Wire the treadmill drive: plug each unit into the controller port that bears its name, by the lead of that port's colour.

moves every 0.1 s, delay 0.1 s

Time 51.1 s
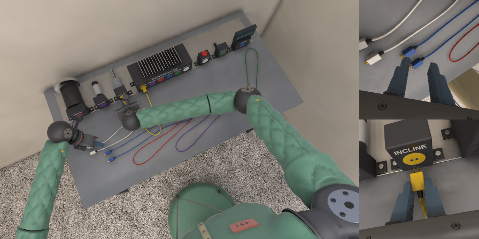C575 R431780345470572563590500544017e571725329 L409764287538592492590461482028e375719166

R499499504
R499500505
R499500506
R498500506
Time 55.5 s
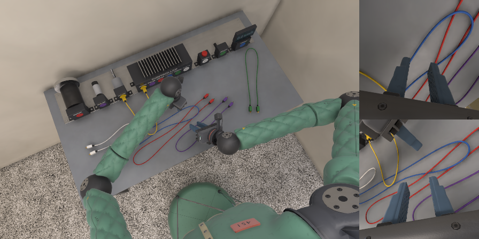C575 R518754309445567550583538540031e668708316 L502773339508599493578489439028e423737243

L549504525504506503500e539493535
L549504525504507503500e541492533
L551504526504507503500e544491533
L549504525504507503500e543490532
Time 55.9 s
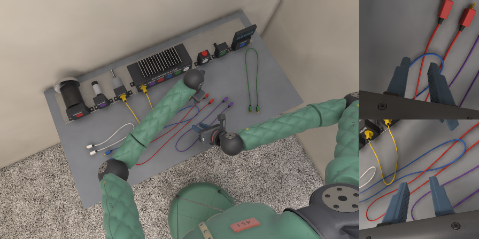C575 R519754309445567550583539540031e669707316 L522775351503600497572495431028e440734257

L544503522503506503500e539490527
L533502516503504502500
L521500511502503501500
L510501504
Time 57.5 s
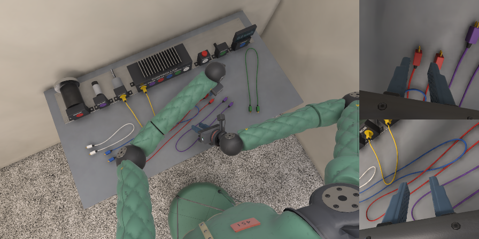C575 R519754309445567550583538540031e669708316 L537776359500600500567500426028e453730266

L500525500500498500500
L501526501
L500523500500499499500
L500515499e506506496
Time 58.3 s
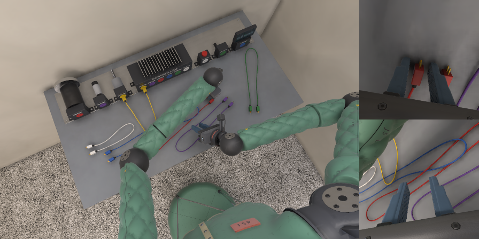C575 R519754309445567550583538540031e669708316 L537789360500600500569500428028e455734264

hold
hold
hold
hold
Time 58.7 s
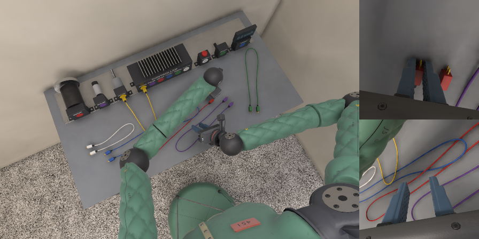C575 R519754309445567550583538540031e669708316 L537789360500600500569500428012e455734264

hold
R500504508499500503500 L500495499
R501508519497500507500 L499490499
R503514532495499511500 L498484498500498499500
R503518541494499514500 L496482497498495498500
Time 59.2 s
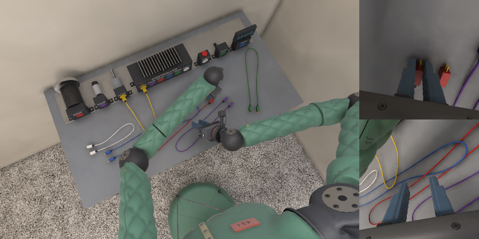C575 R519757316439564547579547538031e674704314 L537785360501600500570500428012e454733264

R503519548493499516500 L493484495496491496500
R504519548492500517500 L490488494494487494500
R504515539494500514500 L487493493494485493500
R502510525496500510500 L488495493494484492500
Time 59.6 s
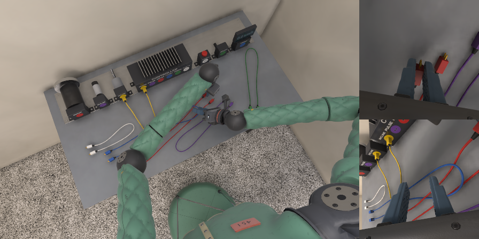C575 R520765335426554540567567533031e680699311 L533780358509599494580489441012e452735261

R501506513 L488496493494483491500e498514484
R500502504499500502500 L488496493494483491500e499515482
L488496493495483491500
L488496494496483491500
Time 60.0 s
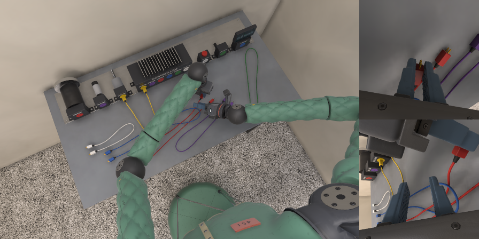C575 R520766339424552538564571531031e681699310 L529778355524597491590474464012e450741254

L488496495497483490500
L488495495497484490500
L487495495498484490500
L488495495498483490500
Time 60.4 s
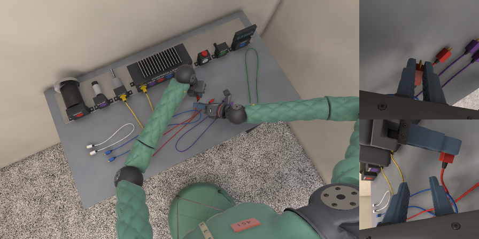C575 R520766339424552539564571531031e681699310 L524776354539592494591461486012e448747245

L487496496499483489500e500518474
L488494497500483489500
L488495496501483490500
L488495496501483490500
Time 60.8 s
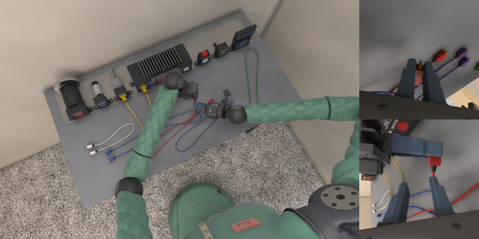C575 R520766339424552539564571531031e681699310 L519774352552585506585447508012e448754234

L487495497501484490500
L487494498502484489500
L487494498503484490500
L488496497503485491500e508516471
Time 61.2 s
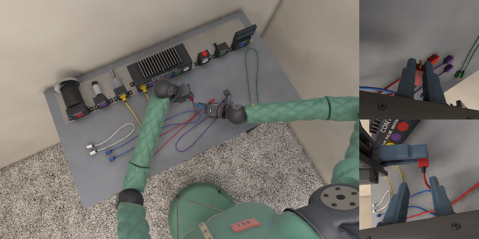C575 R520766339424552539564571531031e681699310 L514772352561576521572435525012e449760222

L490497497503488493500
L494498498502492496500
L497498499501496498500
L499500499
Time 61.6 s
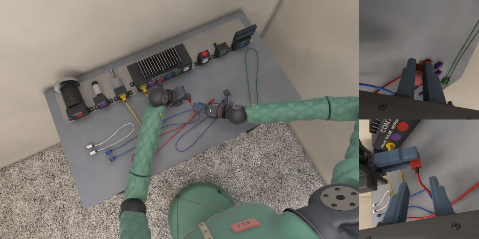C575 R520766339424552539564571531031e681699310 L511770351563571531564430531012e451764215

hold
hold
R494502504
R489505509
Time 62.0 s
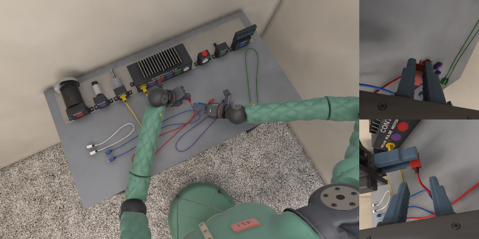C575 R519766339424552539564571531031e681700311 L511771351563571531564430532012e451764215

R484507513
R482508514
R483508514
R486506511
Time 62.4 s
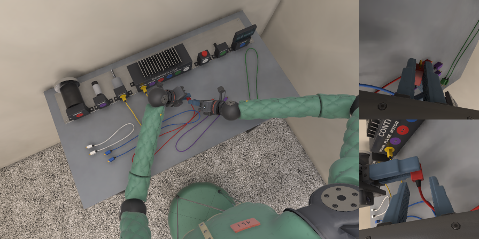C575 R513770345424552538564571531031e674704314 L511771351563571531564430532012e451764215

R492503506
hold
hold
R500499499500499500469
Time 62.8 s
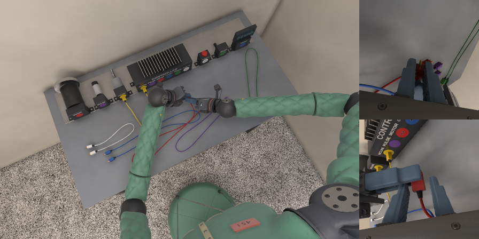C575 R511770347424552539564571531031e672705315 L511771351563571531564430531012e451764215

hold
hold
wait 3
L499500498500500500516
hold
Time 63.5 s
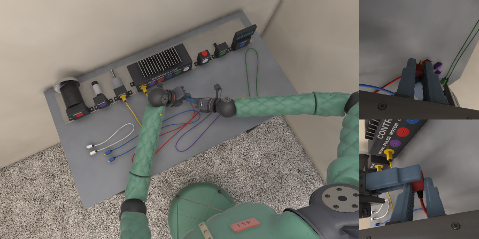C575 R511770347423552538563571532017e672704316 L511771351563571531564430532012e451764215

hold
hold
L497496498
L490490494500501500500
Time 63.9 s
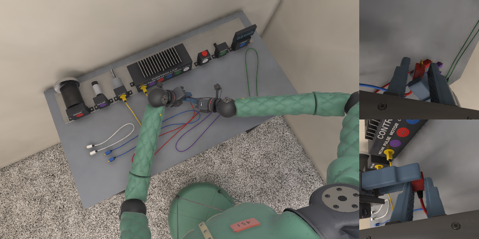C575 R511770347423552538563571532017e672704316 L511771351563571531564430532028e451764215

R497501500501500497500 L482486488500503502500
R491502502503500494500 L475485482499507504500
R485504505505500489500 L470489477498511506500
R480505508507500485500 L468494473497515508500e467487501
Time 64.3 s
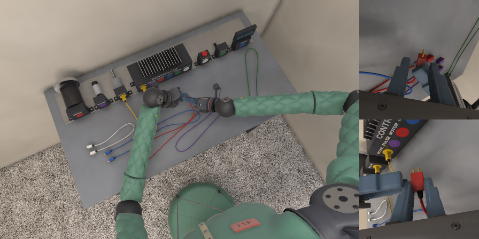C575 R508771348426555539567566534017e667704320 L503765346562574526568433528028e441761214

R477505509508500482500 L468498472497517509500e468486501
R476505510508501481500 L468500471497518510500e467485501
R476506510508501481500 L468500471498518511500
R476505510508500481500 L468499471499517511500
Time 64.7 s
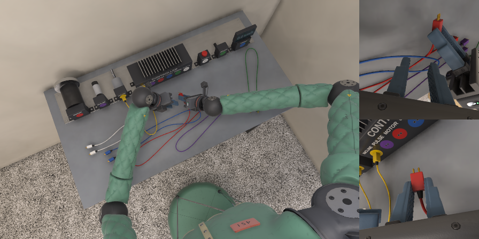C575 R499773352441566547581544540017e650705330 L490764334556583509582444513028e427755213

R476505510509500481500 L468499472500517510500
R476504511509500481500 L467499472500517510500
R477505511508501482500 L470500475500516509500e459475497
R478506514507501484500 L475500480501513508500e462474499
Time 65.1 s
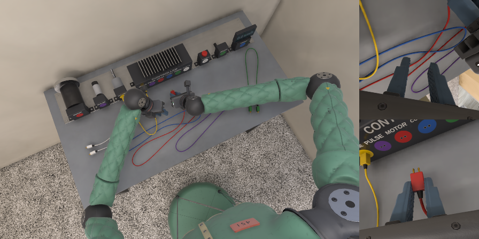C575 R489775357459572556588516544017e631706338 L478764323543590497590456492028e412747210

R480510516505500488500 L484500487501509505500e475482499
R484512520503500493500 L494500493
R488511520
R492507516
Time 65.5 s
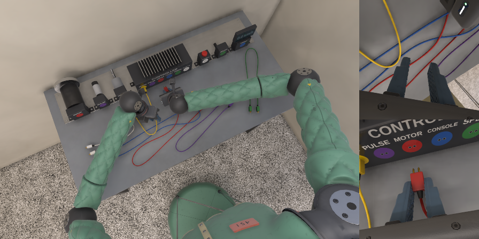C575 R481780364471574561590500544017e618707340 L472764318538592493591462482028e405743209

R495504510
R498502504
R500501501
hold
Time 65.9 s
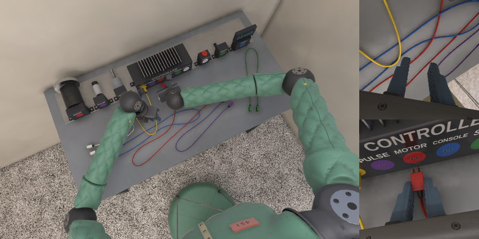C575 R479781368470574561590500544017e617708341 L472764318538592493591462483028e405743209

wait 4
L501501500
R501500499
L501500499
hold
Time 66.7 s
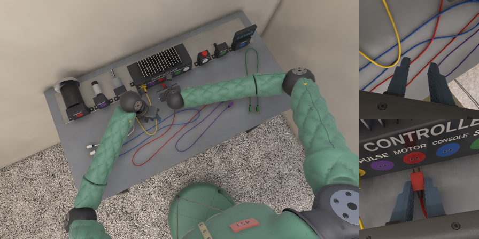C575 R479781368470574561590500544017e617708341 L472764319538592493591462483028e406743209

hold
R499498502
R497497506500500499500
R496497507
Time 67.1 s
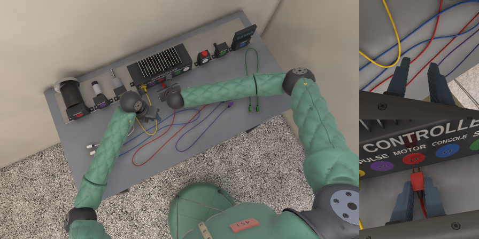C575 R479781369471574561590500544017e616707341 L473764318538592493591462483028e406743209

R497499506
R497500506
R497500507
R496500507
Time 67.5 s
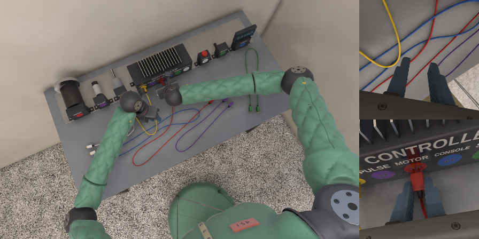C575 R478780372471574561590499544017e615707342 L473764318538592493591462483028e406743209

R496501509
R495501511e492496504
R494501512
R495501511
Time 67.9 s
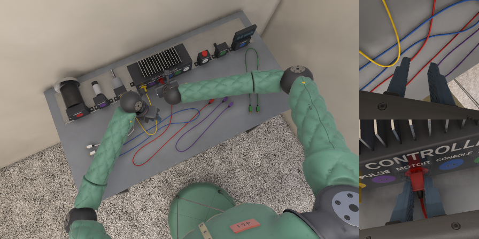C575 R477780374472575560590499544017e613705343 L473764318538592493591462483028e406743209

R497501508
R499500503
R501500498
R501500497
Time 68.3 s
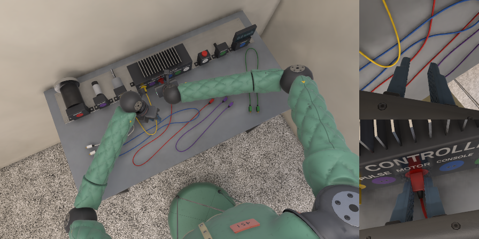C575 R477780374471575560590499544017e614705343 L472764319538592493591462483028e406743209

hold
hold
R501499497500500500514
hold
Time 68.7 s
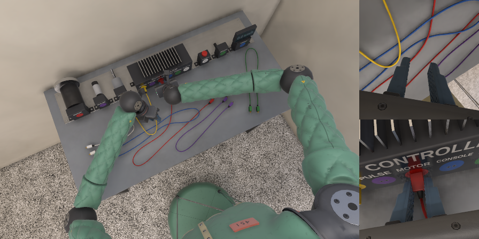C575 R477781374471574560590499544017e614706342 L472764318538592493591462483028e405743209

hold
hold
R501497496
R503490491
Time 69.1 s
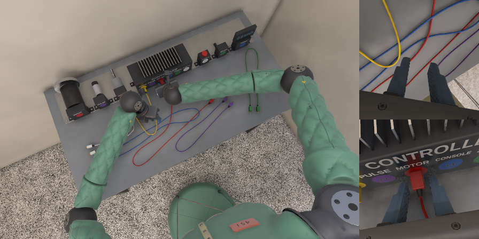C575 R477780373471574560590499544031e614705342 L473764318538592493591462483028e406743209

R508483483
R515480475501500500500
R522481466
R528487461
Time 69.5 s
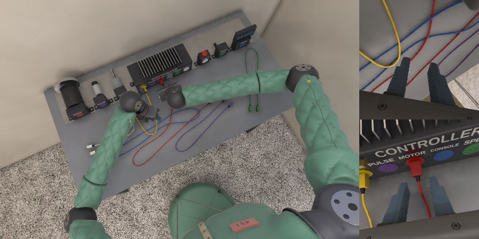C575 R483772363471574561590499544031e621704342 L473764318538592493591462483028e406743209

R533491457501500501500 L505501501500501501500
R536494454 L514503505500504502500
R536495454 L527505511501507504500
R537496454501500500500 L540507516502511506500
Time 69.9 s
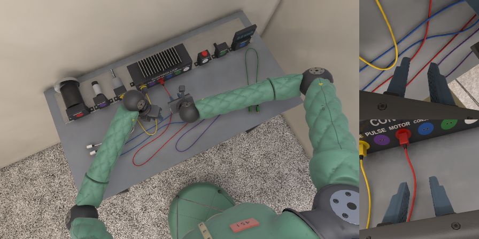C575 R498769346470573562590500544031e634704338 L478765321535593492591464478028e408743214

R537496455 L547507519503513507500e519490545
R537496453 L551508520503514508500e518483551
R537495453501500501500 L551508521504514508500
R536495453 L552509521504514507500
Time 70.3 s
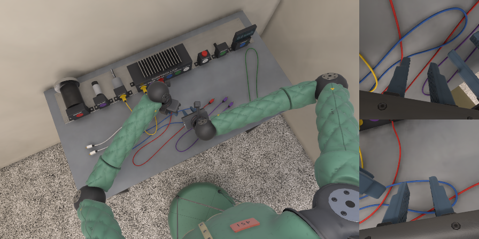C575 R513767327469572563590500544031e647704332 L498768330522597489588475459028e416738234

R535495454e525500486 L552509521504513506500
R535495454501500500500e524499486 L552508522505514506500
R531496461 L550508522505514506500
R525497467 L551507522506514506500
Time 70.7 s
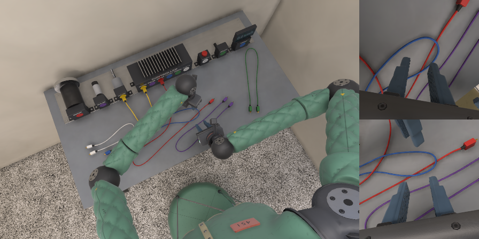C575 R528765310469571563590500544031e658705326 L519772340511599491580486441028e431734251

R515499479 L550507521506513506500e542489535
R507500489 L551507521506513506500e545489533
L544506519505512505500e539489527
L533505514504509503500
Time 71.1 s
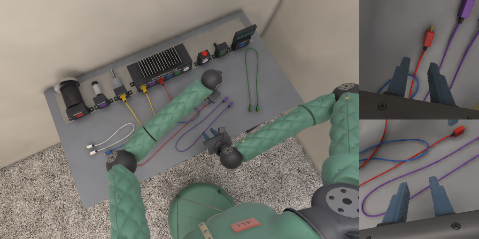C575 R533764305469571563590500544031e661705324 L539775350501600497568497427028e447730265

L519503508503505502500
L508501503
L502500500501501500500
hold
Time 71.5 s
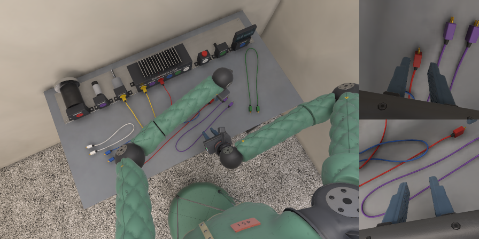C575 R533764305469571563590500544031e661705324 L544776353499600500565500424028e452728268

hold
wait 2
R499501498 L499500498
hold
hold
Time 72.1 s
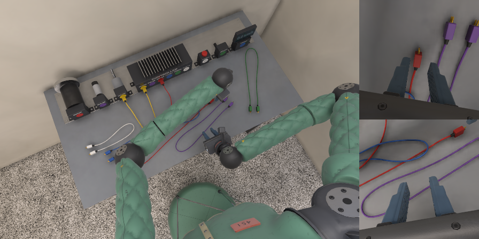C575 R533765305469571563590500544031e660705324 L544776352500600500565500424028e452728268

R499500499
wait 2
L499507499500498499500
L499515499501496499500
L499523499501495500500
